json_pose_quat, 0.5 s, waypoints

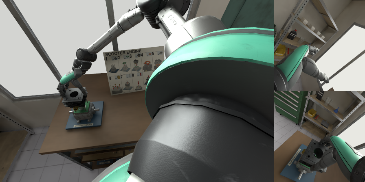R 524 -184 202, -6 14 -99, 72 69 5, 87, tips 15 -6 125, 20 97 125, 4 96 125, -12 96 122, -30 92 108. L 403 386 513, 63 -77 -10, -78 -61 -14, 96, tips 15 12 123, 21 -106 124, 4 -106 125, -13 -107 122, -28 -104 102. Base. Head -54 48. Camera 48 -65 638, 39 -55 -74, -81 -58 0
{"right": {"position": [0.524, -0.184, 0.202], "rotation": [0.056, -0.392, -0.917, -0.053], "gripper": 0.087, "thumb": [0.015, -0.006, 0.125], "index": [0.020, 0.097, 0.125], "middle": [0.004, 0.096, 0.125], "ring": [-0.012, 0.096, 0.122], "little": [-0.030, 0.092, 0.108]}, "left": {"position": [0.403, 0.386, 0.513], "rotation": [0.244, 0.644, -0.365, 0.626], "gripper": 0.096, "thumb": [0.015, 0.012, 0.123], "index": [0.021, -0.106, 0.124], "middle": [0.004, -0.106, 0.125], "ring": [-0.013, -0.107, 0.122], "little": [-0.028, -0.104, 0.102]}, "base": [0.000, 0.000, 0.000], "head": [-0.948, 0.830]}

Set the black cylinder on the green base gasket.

{"right": {"position": [0.524, -0.184, 0.197], "gripper": 0.072, "thumb": [0.019, 0.064, 0.114], "index": [0.020, 0.060, 0.122], "middle": [0.005, 0.076, 0.124], "ring": [-0.012, 0.089, 0.122], "little": [-0.029, 0.092, 0.109]}, "left": {"position": [0.401, 0.387, 0.504], "rotation": [0.245, 0.643, -0.365, 0.627]}}
